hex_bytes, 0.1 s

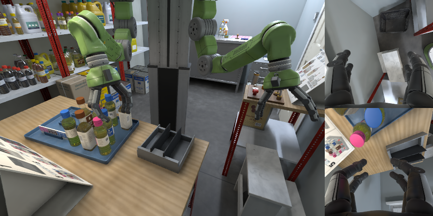R -152 279 431, 23 94 -27, 76 0 65, 53, tips 18 -35 147, 18 35 147, -18 35 147, -18 -35 147. L 399 299 444, 19 91 -38, -68 40 61, 126, tips 18 74 147, 18 -74 147, -18 -74 147, -18 74 147. Base. Camera 472, 0 52 86, 100 1 0

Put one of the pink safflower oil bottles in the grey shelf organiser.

89678B7C67C77DB75E9308008008008008008008008008008008008008028027FD800800800000800800800800800800800800800800800800800800800
